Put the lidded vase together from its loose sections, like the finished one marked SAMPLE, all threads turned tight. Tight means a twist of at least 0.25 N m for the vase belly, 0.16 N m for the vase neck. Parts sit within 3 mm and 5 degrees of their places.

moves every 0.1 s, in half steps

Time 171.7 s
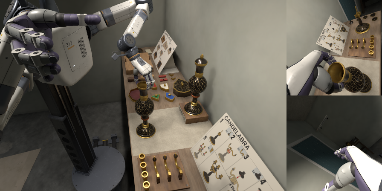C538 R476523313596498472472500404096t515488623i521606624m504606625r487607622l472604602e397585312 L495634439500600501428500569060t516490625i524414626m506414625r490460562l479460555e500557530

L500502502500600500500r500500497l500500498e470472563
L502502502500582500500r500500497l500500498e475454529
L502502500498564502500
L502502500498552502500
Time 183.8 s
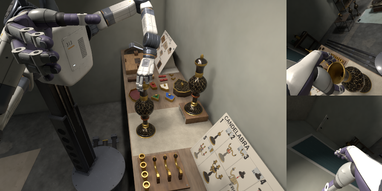C538 R476523313596498472472500404096t515488623i521606624m504606625r487607622l472604602e398585312 L495635440500600500528500596071t515496624i523410626m506410625r490460564l478460558e497555537

L500500498500468500500r500500502e488450490
L502500500500476500500l500500501
L500500500500476500500
L500500500500476500500
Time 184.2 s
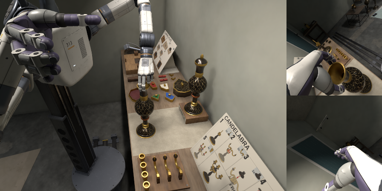C538 R476523313596498472472500404096t515488623i521606624m504606625r487607622l472604602e398585312 L496635439500600500508500600071t515496624i523410626m506410625r490460566l478461559e495546535

L498500498500476500500e483430456
L498500500500476500500
L500500500502476500500e477428445
L496502501502474500500e493482487
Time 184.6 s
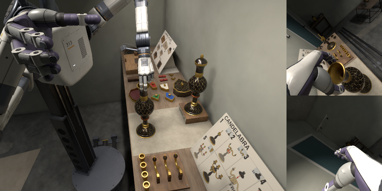C538 R476523313596498471471500404096t515488623i521606624m504606625r487607622l472604602e398585312 L495635440500600500492500600071t515496624i523410626m506410625r490460566l478461559e491532525

L496502501500462502500
L502500502500448500500
L507498503500442498500
L504498501500434498500e520552508
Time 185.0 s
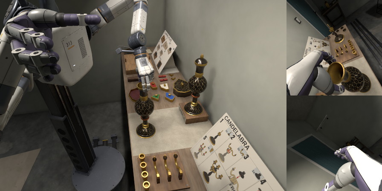C538 R476523314596498472472500404096t515488623i521606624m504606625r487607622l472604602e397585312 L495635440500600501462499593071t515496624i523410626m506410625r490460566l478461559e494544533

L499498496500414500500
L499500494500402500500e529524439
L499500494500404498500
L500500498500424498500
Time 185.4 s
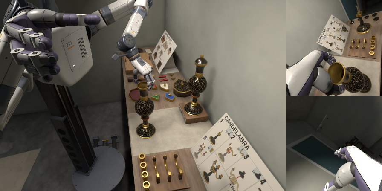C538 R476523313596498471471500404096t515488623i521606624m504606625r487607622l472604602e398585312 L495634439500600500416500554071t515496624i524410625m506410625r490460566l478461559e500550524

L500502502500458500500
hold
hold
L498500500
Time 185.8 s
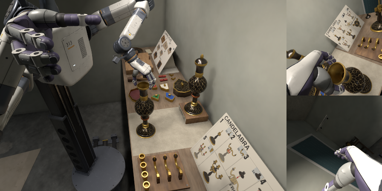C538 R476523313596498472472500404096t515488623i521606624m504606625r487607622l472604602e397585312 L495635439500600500407500538071t515496624i524410625m506410625r490460566l478461559e501550519

Lt500496500i500503500m500504500
Lt500495500i500504500m500505500
L500500500500504500500t499495500i500505500m500505500
L500500502500506500500t499495500i500505500m500505500
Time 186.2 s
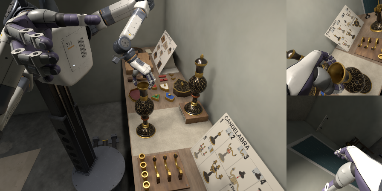C538 R476523313596498472472500404096t515488623i521606624m504606625r487607622l472604602e397585312 L495634439500600500408500539064t515493624i523413625m506414625r490460566l478461559e501550519

L500500502500510500500t499500500i500505500m500499500
L498500500500518500500t500496500i500502500m500502500e495494515
L498500500500528500500t500490500i500504500m500505499r500500497l501500498
L498502500500546500500t501484499i500506500m500508499
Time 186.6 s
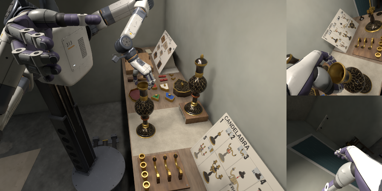C538 R476523313596498472472500404096t515488623i521606624m504606625r487607622l472604602e397585312 L495635439500600500413500549062t515491624i524414625m506415625r490460565l478461559e500550522

L498502500500562500500t501486499i499507500r500500497l501500497e482494556
L500502502500578500500t501485499i499509500m500508499r500500497
L498502502500588502500r500500497l501500498
L498502500500576500500t501486499r500500497l500500498e478466523
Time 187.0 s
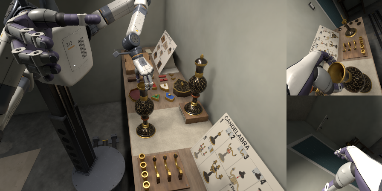C538 R476523313596498472472500404096t515488623i521606624m504606625r487607622l472604602e398585312 L495635440500600501447500585060t515490624i523414625m506415625r490460561l479461556e496547533

L500502500498552500500m500509499r500500497l500500498
L498502500500536500500
L498502500500530500500r500499497l500499498
L498502500500528502500
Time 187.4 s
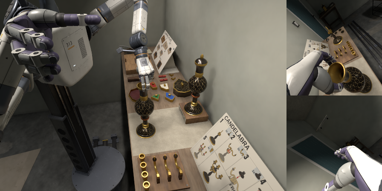C538 R476523313596498472472500404096t515488623i521606624m504606625r487607622l472604602e398585312 L495635439500600500472500596060t515490624i523414626m505415625r490460559l479460554e493540531

L496502501500528502500e485446456
L498502500500530500500t502486499r499499499l500499498e488458462
L500502500500532498500
L500502500500534500500
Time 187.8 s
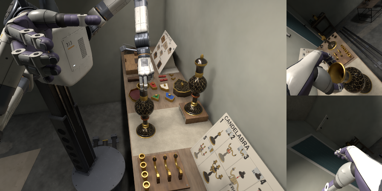C538 R476523313596498472472500404096t515488623i521606624m504606625r487607622l472604602e398585312 L495635439500600500492500600060t515490624i523415626m505416625r490459557l478459552e492534527

L498500502500538500500i500507500m501507499r500498499e530610568
L501502504500538500500
L500502502500540500500e519594533
L498502500502558500500e521606522
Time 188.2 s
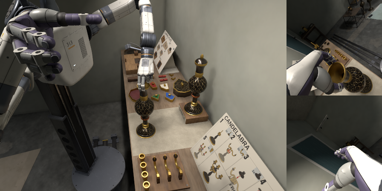C538 R476523313596498472472500404096t515488623i521606624m504606625r487607622l472604602e397585312 L496635439500600500520500598060t516490624i524415626m506415625r490457556l478459551e496553537

L498502502502580500500
L500502502500586502500
L500502500500578502500
L498500500500550500500
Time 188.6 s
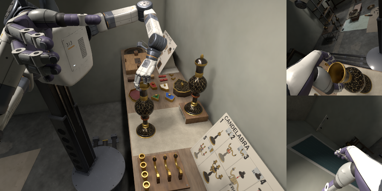C538 R476523313596498471472500404096t515488623i521606624m504606625r487607622l472604602e398585312 L496635439500600500567500575060t515490624i524415626m506415625r490457556l478459551e501569533

L498500502500522500500
L498500502500506500500
hold
hold
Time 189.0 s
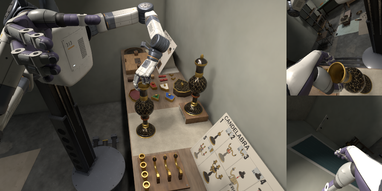C538 R476523313596498472472500404096t515488623i521606624m504606625r487607622l472604602e398585312 L495635439500600500574501567060t515490624i524415626m506415625r490457556l478459551e502570531

L500502502500508500500
L498504502500516500500t501484498i499509499e504496487
L498504502500526500500
L500504502502534498500
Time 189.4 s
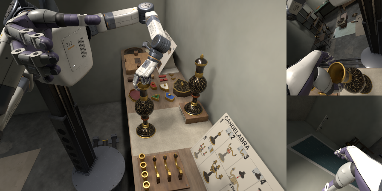C538 R476523313596498472472500404096t515488623i521606624m504606625r487607622l472604602e398585312 L495635439499600499579501562060t515490624i523415625m506416625r490457556l478459551e502570529

L500504502500540500500
L500504502500542500500
L500504502500542500500
L500504502502542498500
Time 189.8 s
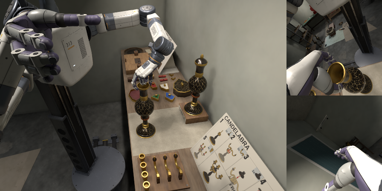C538 R476523313596498471471500404096t515488623i521606624m504606625r487607622l472604602e398585312 L495635439499600499594501535060t514490624i523415625m506416625r490457556l478459551e504572523

L500504502502540500500t503484499m500508499e507498462
L500504502502540500500
L500504502500540500500
L500504502500542500500
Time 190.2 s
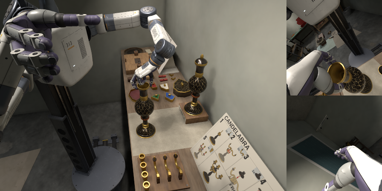C538 R476523313596498471471500404096t515488623i521606624m504606625r487607622l472604602e398585312 L495635439499600500600501509060t517491624i523415625m505416625r490457556l478459551e506572515

L501504504500542500500
L501504504502542498500t498483499e503496463
L501504504502542498500
L502504502502540498500
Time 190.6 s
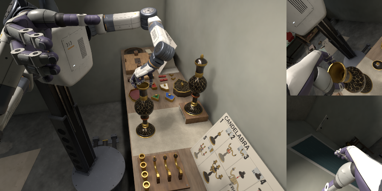C538 R476523313596498472472500404096t515488623i521606624m504606625r487607622l472604602e398585312 L495635439500600500598500481060t518490624i523415625m505416625r490457556l478459551e506572509

L504504501500532500500t496484499i501509500
L502500500500496500500
Lt495484498
hold
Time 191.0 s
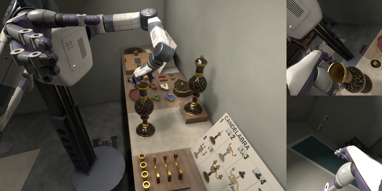C538 R476523313596498472472500404096t515488623i521606624m504606625r487607622l472604602e398585312 L495635439500600500597500476060t517490625i524415625m506416625r490457556l478459551e506573508

hold
hold
L502502500500504500500
L502502500500506500500
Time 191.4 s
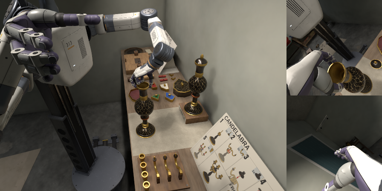C538 R476523313596498472472500404096t515488623i521606624m504606625r487607622l472604602e398585312 L495635439500600500597500477060t515490624i524415625m506416625r490457556l478459551e506573508

L500502500500508500500
L500502500500508500500
L502502500500508500500
L502502500500508500500
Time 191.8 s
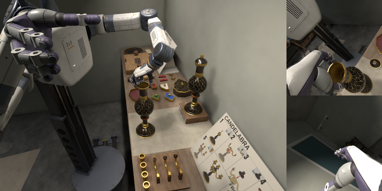C538 R476523313596498472472500404096t515488623i521606624m504606625r487607622l472604602e398585312 L495635439499600500596500472060t517490624i524414625m505416625r490457556l478459551e506573507

hold
Lt495485499
Lm501508499
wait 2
Lt497492499i500505500m501504499
L500500500t501500500i499500500m500501500
Lt500502500i500498500m500498500
Lt500504500i500496500m500496500
Lt499510500i500490500m500489500r500501502l500501501
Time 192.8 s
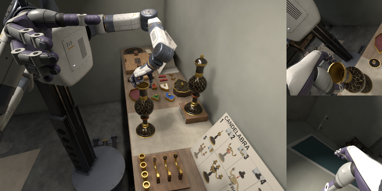C538 R476523313596498472472500404096t515488623i521606624m504606625r487607622l472604602e398585312 L495635439499600500595500470064t518492625i524413625m505414625r490457556l478459551e506573506

Lt498510500m501490500r500500504l501502505
L500500500t498506500i500496500m501494500r500501504l500501504
Lm501499500r500503504l500501503
Lr500503504l500501504
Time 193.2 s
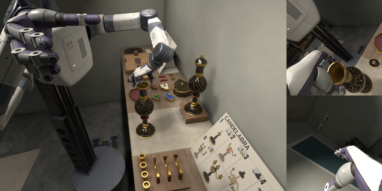C538 R476523313596498472472500404096t515488623i521606624m504606625r487607622l472604602e398585312 L495635439500600500595500470082t516502625i524404625m506404626r490458560l478460555e506573506

Li500501500r500501504
L500486502500496500500r500499503l501500504e499484504
L501464506502488500500r500500502l501500502
L507452527504468499500r500500502
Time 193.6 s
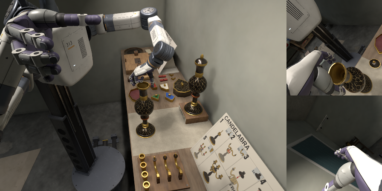C538 R476523313596498472472500404096t515488623i521606624m504606625r487607622l472604602e398585312 L495632440500600500596500473082t515502625i524405625m506405626r490459565l479461559e506571507

L517458558506444499500
L525476585506424501500e478484629
L528494592506416501500e468492637
L525510589509414502500e460498628
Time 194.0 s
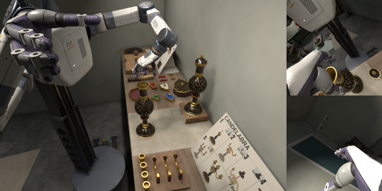C538 R476523313596498472472500404096t515488623i521606624m504606625r487607622l472604602e397585312 L499627453499600504598500518082t515502625i524405625m506405626r490460566l479461560e502568528

L522520579509414502500e451506624
L518526570507416505500e446508610
L513534565507416505500
L508544560505416507500
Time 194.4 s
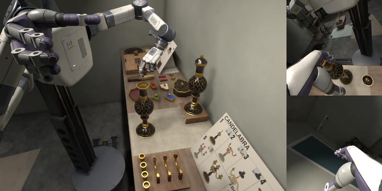C538 R476523313596498472472500404096t515488623i521606624m504606625r487607622l472604602e398585312 L503632468493599507571500570082t515502625i524405625m506405626r490460566l479461560e492569551

L502552553503414507500
L499558545503414507500e433518576
Re500500500 L495562538503414507500e434514568
L491562528502416508500e436516559
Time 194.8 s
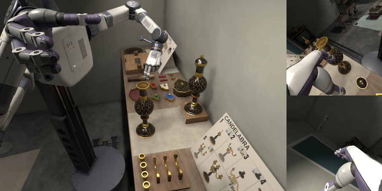C538 R476523313596498472472500404096t515488623i521606624m504606625r487607622l472604602e398586312 L503643478484599503520500598082t515502625i524405625m506405626r490460566l479461560e479573567

L486564523500416508500e439516553
L486566521499418506500
L487560517499424506500
Re500502500 L484556513497430507500e462522526
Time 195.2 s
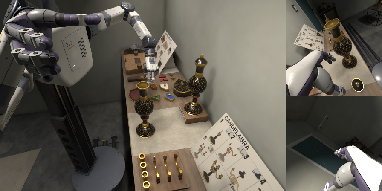C538 R476523313596498472472500404096t515488623i521606624m504606625r487607622l472604602e398585312 L500655482480598493465500594082t515502625i524405625m506405626r490460566l479461560e469577575

L485550507497436505500e465530519
L485548505497440505500e469538516
L487548507496442503500e474540511
L487550509496440503500e477542509
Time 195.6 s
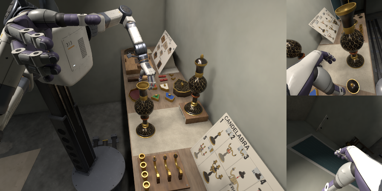C538 R476523313596498472472500404096t515488623i521606624m504606625r487607622l472604602e398585312 L497665483482597483430499571082t515502625i524405625m506405626r490460566l479461560e463583579

L487550507494440503500e484542503
L485554507494436503500
L481564506494430501500
L480574504492422502500
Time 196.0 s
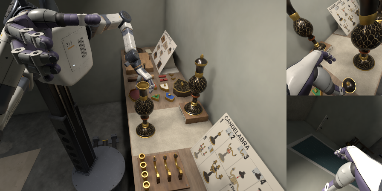C538 R476523313596498472472500404096t515488623i521606624m504606625r487607622l472604602e398585312 L494676484489596473406499535082t515502625i524405625m506405626r490460566l479461560e461593578

L478582502492418500500
L478586504492420500500e515600454
L480584502494428499500e512598449
L487574498496442499500e506588450
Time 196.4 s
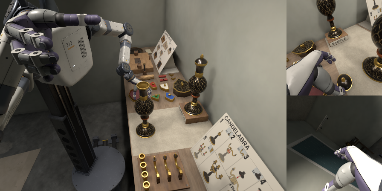C538 R476523313596498472472500404096t515488623i521606624m504606625r487607622l472604602e398586312 L490692484506594466401500483082t515502625i524405625m506405626r490460566l479461560e463611571

L491558496498460498500e500566459
L497540496498478498500
L500520498
L500508500500496500500
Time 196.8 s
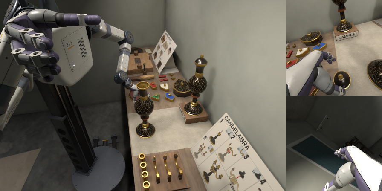C538 R476523313596498472472500404096t515488623i521606624m504606625r487607622l472604602e398585312 L490701484513593466407500464082t515502625i524405625m506405626r490460566l479461560e463620565

hold
hold
hold
L502518498t500489500i500512500m500511500
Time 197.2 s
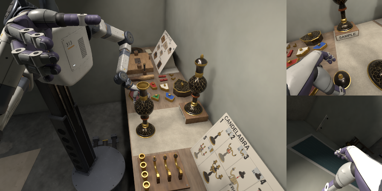C538 R476523313596498472472500404096t515488623i521606624m504606625r487607622l472604602e398585312 L490701484513593466407500463081t515501625i524406626m506405626r490460566l479461560e463621565

L503534495502502502500
L503544493t500490500i500511500m500512500
L503542493t500490500i500511500m500512500
L501536494t500490500i500512500m500512500
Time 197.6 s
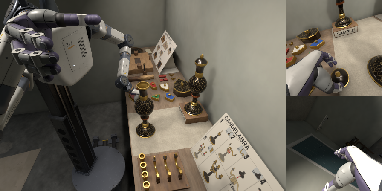C538 R476523313596498472472500404096t515488623i521606624m504606625r487607622l472604602e398585312 L490710482512594467407500464050t515487625i524422626m506422626r490460566l479461560e463624562

L501526496t500491500i500512500m500513500
L502514498t500491500i500506500m500506500
Lt500491500i500505500m500505500
Lt500497499i500504499m500503499
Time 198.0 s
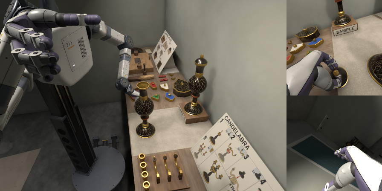C538 R476523313596498472472500404096t515488623i521606624m504606625r487607622l472604602e398585312 L490712482512594467407500464031t515477625i524431626m506431626r490460566l479461560e463626560

Lt500496500i500502500
Lt500496499i500503499m500503499
Lt500496500i500504500m500504500
Lt500496500i500505500
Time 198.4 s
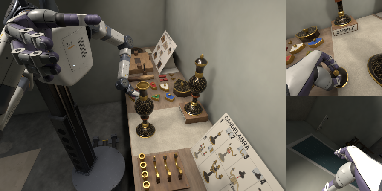C538 R476523313596498472472500404096t515488623i521606624m504606625r487607622l472604602e398585312 L490712482512594467407500464021t516472624i524436625m506436625r490460566l479461560e463626560

Lt499497500m500504500
Lt499496500i500504500m500504500
Lt500496500i500505500m500504500
Lt500496500m500504500
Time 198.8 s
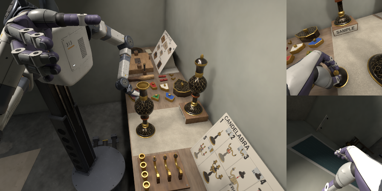C538 R476523313596498472472500404096t515488623i521606624m504606625r487607622l472604602e398585312 L490712482512594467407500464013t515469625i524441626m506440625r490460566l479461560e463626560

Lt500501500i500505500m500504500
Li499500500m500505500
Li500499500m500505500
Lt500499500m500505500
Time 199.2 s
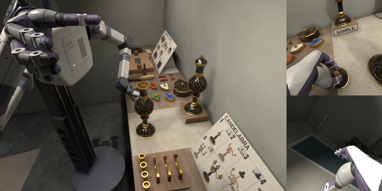C538 R476523313596498472472500404096t515488623i521606624m504606625r487607622l472604602e398585312 L491712482513594467407500464013t515471625i524442626m506444626r490460566l479461560e463626560

Lm500506500
Lt501494499i500503499m500502499
Lt501488497i499506498m500504497r500500498l500499498
L498504498t501483495i498508498m499506496r500500497l501500497
